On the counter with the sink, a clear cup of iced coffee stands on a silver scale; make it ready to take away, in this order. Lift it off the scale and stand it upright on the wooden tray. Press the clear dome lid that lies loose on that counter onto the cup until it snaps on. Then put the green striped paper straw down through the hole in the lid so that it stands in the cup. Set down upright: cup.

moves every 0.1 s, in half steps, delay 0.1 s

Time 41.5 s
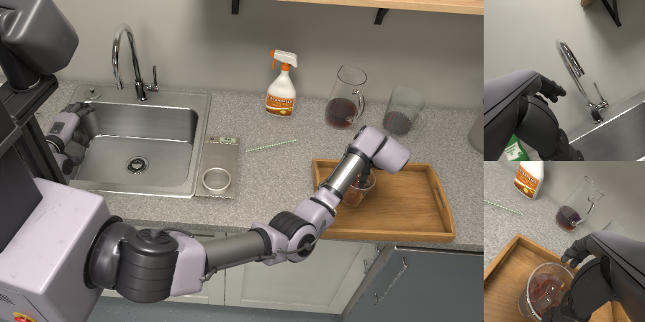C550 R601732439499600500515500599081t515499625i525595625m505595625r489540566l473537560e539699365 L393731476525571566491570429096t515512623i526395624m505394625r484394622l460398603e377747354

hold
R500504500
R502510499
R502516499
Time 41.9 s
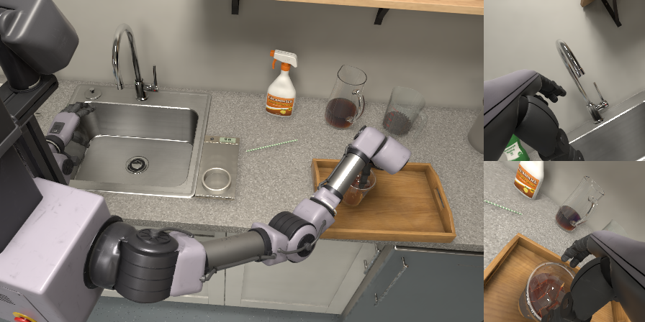C550 R601733439499600500515500599083t515498624i525596625m505595625r489540566l473537560e538699365 L393731476525571566491570429096t515512623i526395624m505394625r484394622l460398603e377747354

R500516500
R500514500
R499512498
R499516496
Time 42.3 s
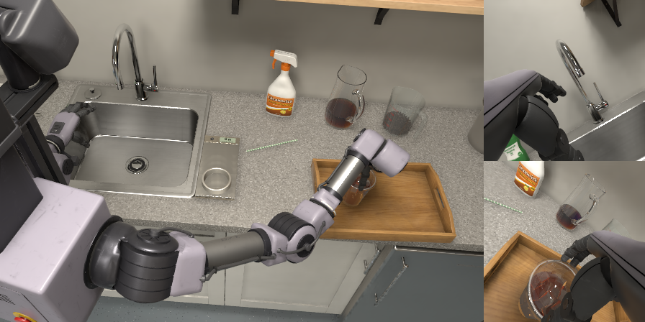C550 R601734439499600501515499599083t515497624i525596625m505595625r489540566l473537560e538700364 L393731476525571566491570429096t515512623i526395624m505394625r484394622l460398603e377747354

R499520496m500501501
R498522494
R496526495
R496528495t499502500m500502501
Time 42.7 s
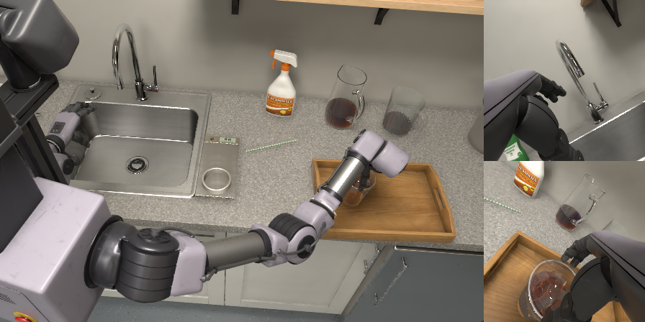C550 R601735439500600502514498599084t516496624i525596625m505595624r489540566l473537560e538701364 L393731476525571566491570429096t515512623i526395624m505394625r484394622l460398603e377747354

Rt499503500m500502502
R495526493m500503502
hold
Rt499503501
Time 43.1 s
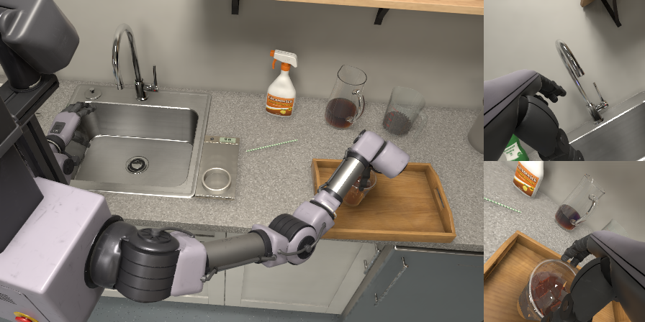C550 R602735439500600502515498599084t515497624i525596625m505596625r489540566l473537560e538701363 L394731476525571566491570429096t515512623i526395624m505394625r484394622l460398603e377747354

R493518494t499503501m500502502
R493502494t499504501
R494482496m500502502
R497458499
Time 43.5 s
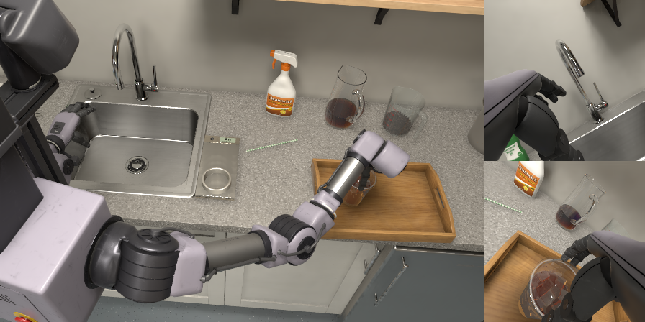C550 R601734438499600501515499599082t515500625i525596625m505598626r489540566l473537560e538700364 L393731476525571566491570429096t515512623i526395624m505394625r484394622l460398603e377747354

R501442502t500499500m500499500
R503444501t500498500m500498499
R501462502
R500482500m500499499
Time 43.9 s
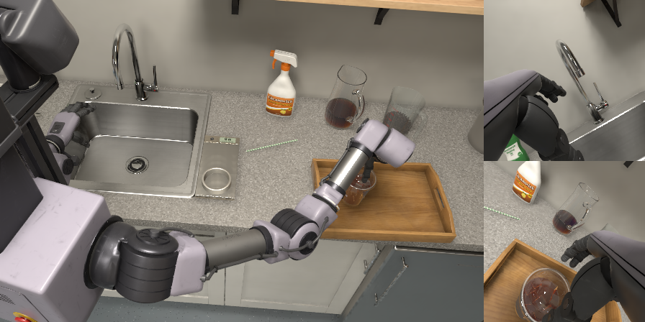C550 R601723439499600501515500599082t514498625i525596625m505596626r489540566l473537560e540696365 L393731476525571566491570429096t515512623i526395624m505394625r484394622l460398603e377747354

R500494500
hold
hold
R500510500t501496500i500504500m500504500
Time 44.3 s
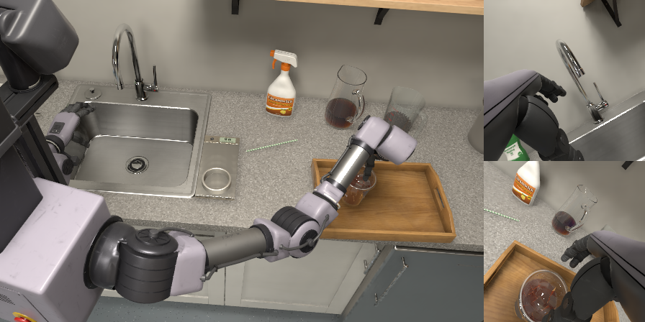C550 R601723439499600500515500599082t514498625i525596625m505596625r489540566l473537560e540696366 L393731476525571566491570429096t515512623i526395624m505394625r484394622l460398603e377747354

R500520500t501493499i501507500m500507500
R500528500t501491498i501509499m500510500
R500526500
R500524500t500496499
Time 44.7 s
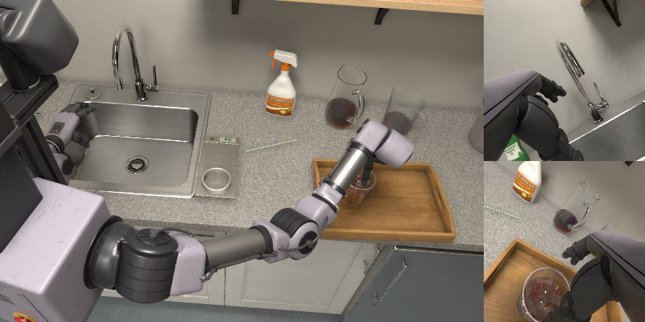C550 R601727439499600500515500599096t515489623i526605625m505605626r489540566l473537560e539697365 L393731476525571566491570429096t515512623i526395624m505394625r484394622l460398603e377747354

R500526500
R500526500
R500524500
R500522500
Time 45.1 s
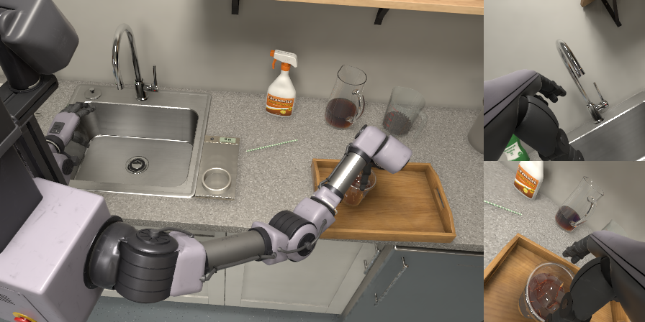C550 R601732438499600500515500599096t515488623i526606624m505606625r489540566l473537560e539699365 L393731476525571566491570429096t515512623i526395624m505394625r484394622l460398603e377747354

R500522500
R500522500
R500520500
R500512500
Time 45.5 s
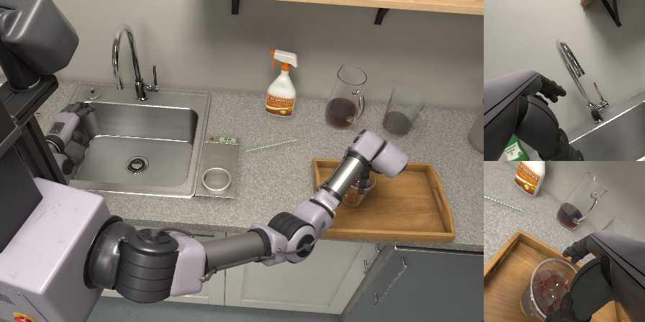C550 R601737438499600500515500599096t515488623i526606624m505606625r489540566l473537560e538700364 L393731476525571566491570429096t515512623i526395624m505394625r484394622l460398603e377747354

hold
hold
Rt500507502i500498501m500498500
Rt500510502i500495501m500495500
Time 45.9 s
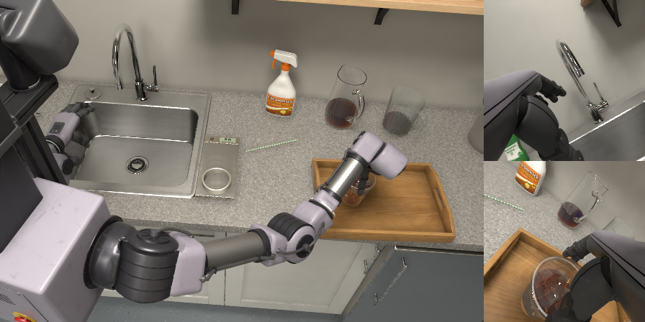C550 R601737439499600500515500599096t515489623i526605624m505606625r489540566l473537560e538700364 L393731476525571566491570429096t515512623i526395624m505394625r484394622l460398603e377747354

Rt500509501i499492501m500492500
Rt500503501i500498501m500499500
Rt500507502i500498501m500499501r500500498l500500498
Rr500500497
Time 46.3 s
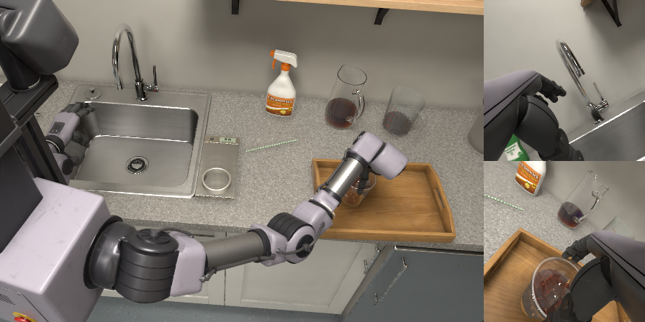C550 R601737439499600500515500599096t515492624i526604625m505605625r489540566l473538559e538700364 L393731476525571566491570429096t515512623i526395624m505394625r484394622l460398603e377747354

Rt500509501i500496501m500497500r500500497l500500497
R500502500r500500497
hold
Rr500501498l500501498
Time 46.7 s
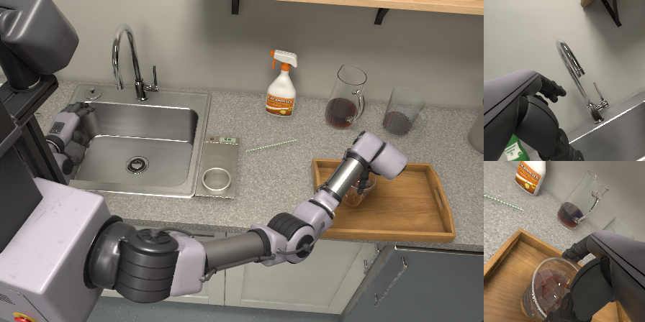C550 R601737439499600501515499599096t515492623i526602625m505604625r489540562l473537556e538700364 L393731476525571566491570429096t515512623i526395624m505394625r484394622l460398603e377747354

hold
hold
R500498500
R500496500
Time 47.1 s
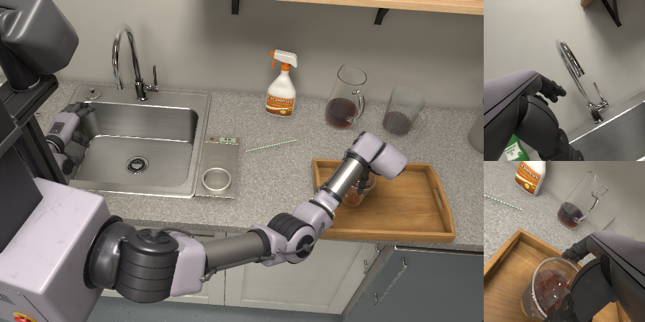C550 R601737439499600501515499599096t515492623i526602625m505604625r488541561l473538555e538700364 L393731476525571566491570429096t515512623i526395624m505394625r484394622l460398603e377747354

hold
R502494499
hold
hold
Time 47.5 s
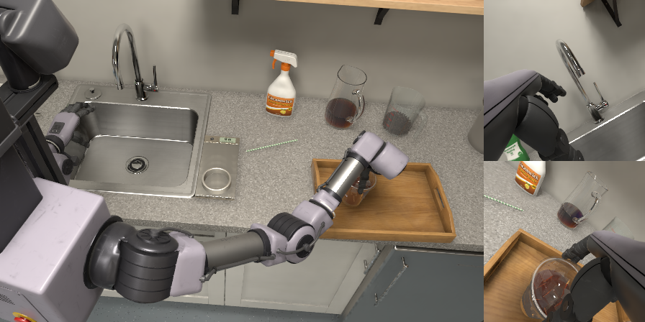C550 R601736439499600501515500599094t515493624i525601626m505604625r488541561l473538555e538700365 L393731476525571566491570429096t515512623i526395624m505394625r484394622l460398603e377747354

hold
Rt501507502i501500500m500498501r500500499
Rt501505502
Rt500502500m500499500
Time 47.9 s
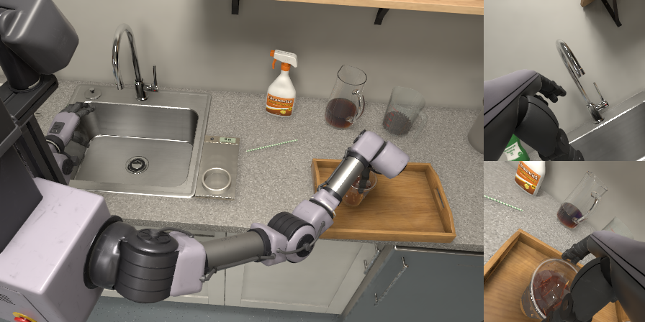C550 R601736439499600500515500599094t515493624i525601626m505603626r488541560l473538555e538700365 L393731476525571566491570429096t515512623i526395624m505394625r484394622l460398603e377747354

Rt500500499m500500499r500500501
Rt500499500i500501500m500501500
Rt500499500m500502500
Rt500499500i500502499m500502500
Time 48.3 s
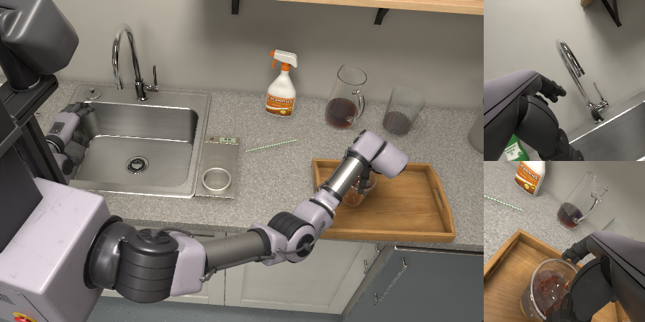C550 R601736439499600500515500599096t515491624i526602625m505605625r488541561l473538555e538700365 L393731476525571566491570429096t515512623i526395624m505394625r484394622l460398603e377747354

Rt500498500m500502500
Rt500497499
hold
hold
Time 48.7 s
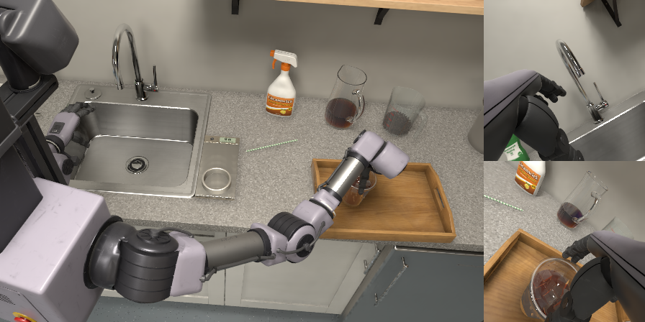C550 R601736438499600500515500599096t515489623i526603625m505606625r488541561l473538555e538700365 L393731476525571566491570429096t515512623i526395624m505394625r484394622l460398603e377747354

Rt500499500
hold
hold
hold
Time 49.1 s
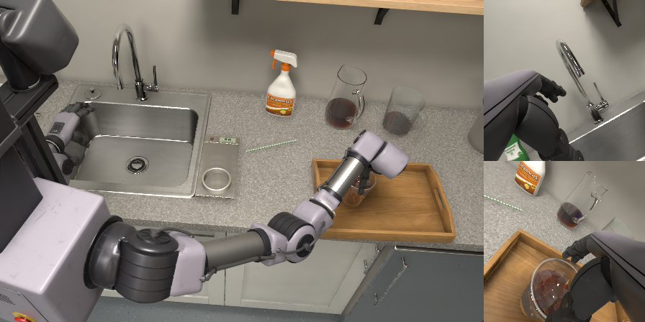C550 R601736438499600500515500599096t515488623i526603625m505606625r488541561l473538555e538700365 L393731476525571566491570429096t515512623i526395624m505394625r484394622l460398603e377747354

hold
hold
R500498500
R500484500
